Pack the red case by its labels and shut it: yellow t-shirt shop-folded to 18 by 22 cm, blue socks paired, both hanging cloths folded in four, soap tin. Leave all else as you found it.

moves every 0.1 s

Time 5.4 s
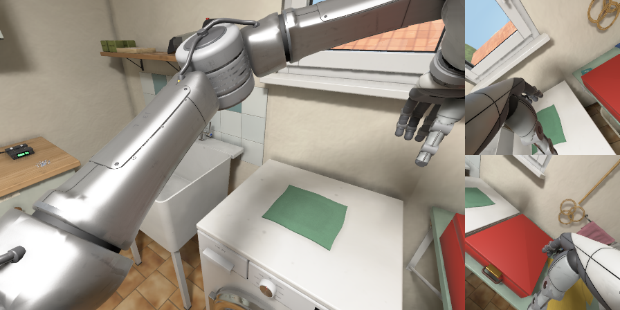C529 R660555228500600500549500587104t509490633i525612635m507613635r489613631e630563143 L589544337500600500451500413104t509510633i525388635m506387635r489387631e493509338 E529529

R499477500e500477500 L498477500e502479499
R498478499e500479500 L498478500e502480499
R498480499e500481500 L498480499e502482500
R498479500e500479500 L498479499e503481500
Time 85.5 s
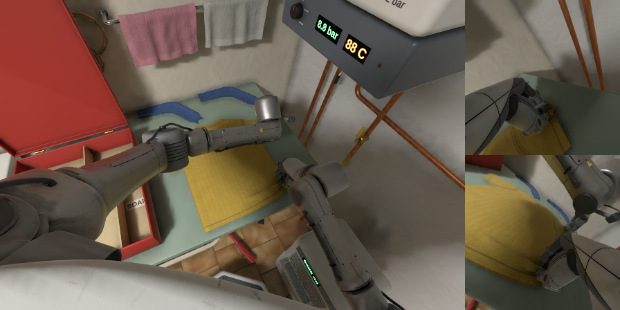C554 R545666338499600503461497592000t518547630i524563634m506565634r489564631e579640233 L536666404500600502488502401000t519452630i524437633m507437633r489436631e459604328 E514554

R499499501t499507498i500493498r500498500 Lt499493498m500502500r500502500
R499499501t500508497m500497499 Lt500492497i499508498m500503500r500503500
Rt500508497i499492498m500496499r500499500 Lt500491497
Rt500508497r500498500 Lt500491497i499509497m500503500r500502500
Rt500509497m500496499 Lt500490496r500502500
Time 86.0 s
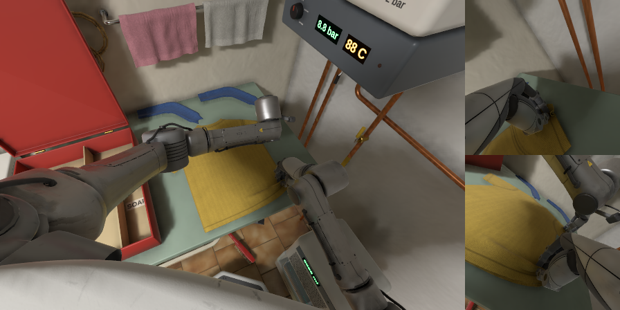C554 R545665338499600503461497592000t518547630i524562634m506564634r489561631e579640234 L536666404500600502488502401000t519451631i525438634m507440634r489440631e459604328 E514554

Rt500509497i499491497m500496499 Lt500490496i499510497
Rt500510497r500499500 Lt500490496m500503499r500502500
Rt500510496m500495498 Lt500489496
Rt500510496r500499500 Lt500489496
Rt500510496i499490497r500499500 Lt500489495i498510496r500501500
R499499499t500510496 L499499499t500488495i498511496m499503499
R499497499t500511496 L499495499t500488495
R499495499t500511495m499494498r500499500 L498492498t500488495
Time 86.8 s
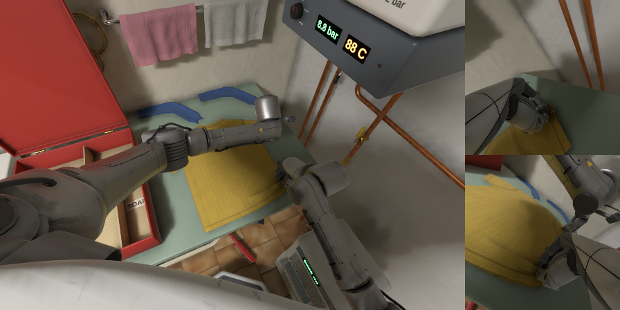C554 R545665338499600503461497592000t518547631i525562635m507563634r489559631e579640234 L536665404500600502488502401000t518451631i524438635m506442634r489442631e459604328 E514554

R498493499t500511495i498490496 L498489498t500488495r500501500
R498492498t500511495 L498489498t500488495
R498493498t500512495 L498489498t500488495
R499494499t500512495 L499491499t500488495
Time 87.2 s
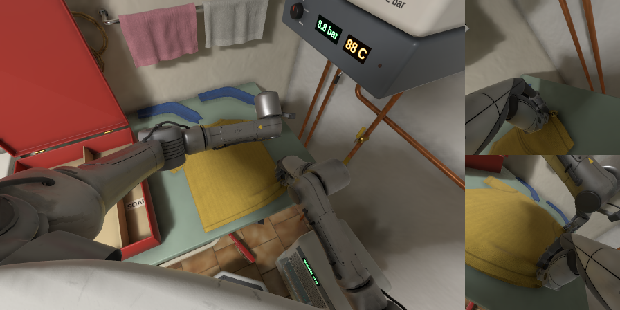C554 R544662338499600503461497592000t518547631i524562635m506562634r489559631e579640235 L536661404500600502488502401000t518451631i525438635m506442633r489443631e457603329 E514554

Rt500512495 L499495499t500488495
Rt500512495 Lt500488495
Rt500512495 Lt500488495
Rt500512495 Lt500488495
Rt500512495 Lt500488495
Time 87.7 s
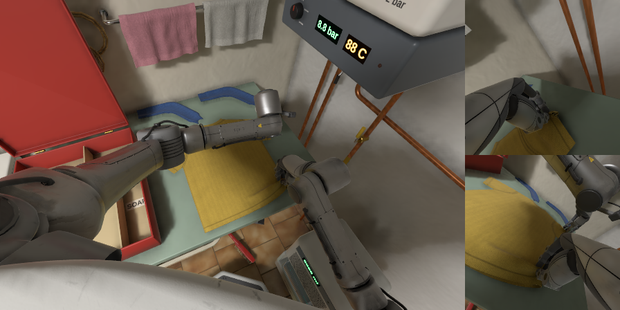C554 R544662338499600503461497592000t518547631i524562635m506562634r489559631e579640235 L535660404500600502488502401000t519451631i525438635m506442633r489443631e456603329 E514554

R499497498501500497500t500512495 L498493498501498498500t500488495
R497493495503500492500t500512495 L493480496503493493500t500488495
R494488493505500489500t500512495 L487470494504490489500t500488495e476505498
R492486493505500489500t500512495e506498504 L482467492504491490500t500488495i498512496e473504498
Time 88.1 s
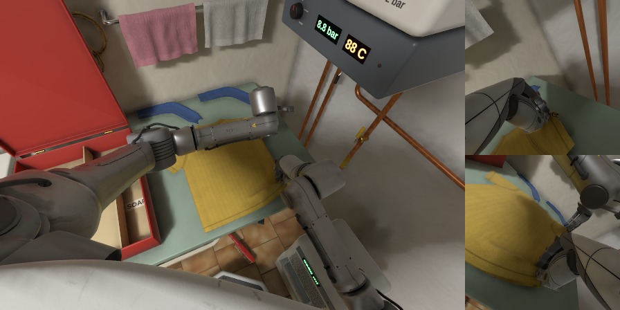C554 R543658336510599508461497592000t518547631i524562635m506562634r489559631e577641234 L532651402510599507498507400000t519451631i525438635m506442633r489443631e450605329 E514554

R491487493504500491500t500512495e512496507 L479470490503493492500t500488495e474504497
R490488492503500492500t500512495e505498506 L478475489502494493500t500488495m500503499e474506495
R489490492503500493500t500512495 L475478488501493493500t501487494r500501500e473507493
R487491491503500493500t500512495 L472481486501493493500t501487494e471508491
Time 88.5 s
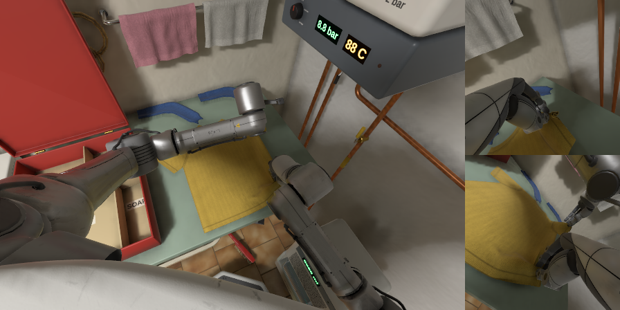C554 R539654333522597513461497592000t518547631i524562635m506562634r489559631e579640236 L523641398520597512509510401000t518451632i524438635m506443634r489444631e438608326 E514554

R485492490503500492500t500512495 L469483485502494493500t501487494
R485493490503500492500t500512495e501498507 L468486485501494493500t501487495
R485495490503500492500t500512495e507496509 L467490484501494493500t501487495
R486498491504499493500t500512495e501498507 L467495484501494493500t501487494i498512495
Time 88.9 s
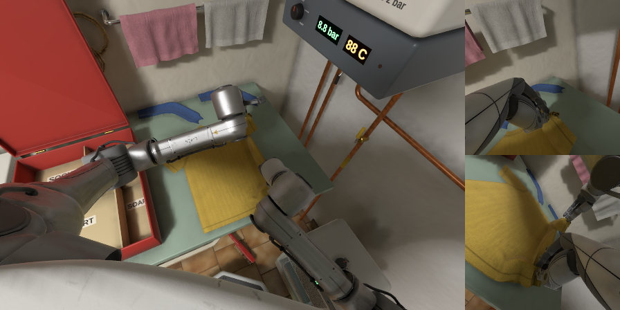C554 R534651330533593517460497592000t518547631i524562635m506562634r489559631e579640238 L509636392530594516519511402000t518451632i524438636m506443634r489444631e424612320 E514554

R485500491503500493500t500512495e495501505 L467499484501494493500t501487494i498513495m500503499
R484500491503500493500t500512495e499498510 L467502484500493492500t501487494
R484502492503500493500t500512495e502496513 L467505484500494492500t501487494
R486505493503500493500t500512495 L469509485500494493500t501487495
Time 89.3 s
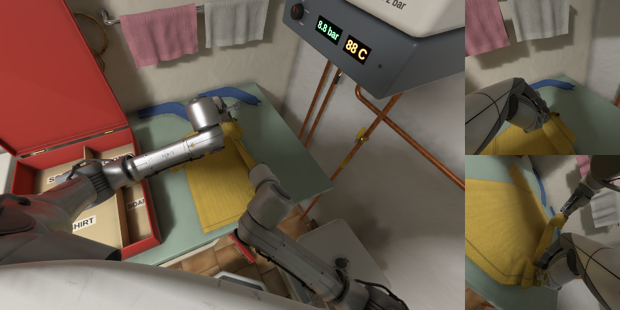C554 R527652327543588522460497592000t518547631i524562635m506562634r489559631e578639241 L495637386539590520529508405000t518451632i525438635m506443634r489444631e411616310 E514554

R489504494503500494500t500512495 L475509488500495494500t501487495
R494502496t500512495 L488505493t501487494
R499500498500499499500t500512495 L497501497501499499500t501487494r500501500
Rt500512495 Lt501487494i498514495
